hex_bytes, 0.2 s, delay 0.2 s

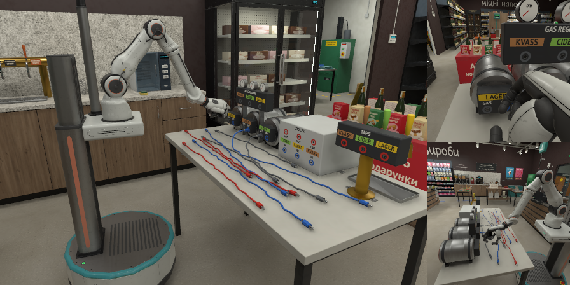R 37 444 1880, 12 80 59, 99 -16 2, 15, tips 24 41 154, 24 92 156, 9 62 106, -14 57 94, -30 55 85. Base. Camera 1362, 0 32 95, 100 1 0

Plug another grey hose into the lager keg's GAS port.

7987E584D9477CA6F0E47800800800800800800800800800800800800800800800800800800
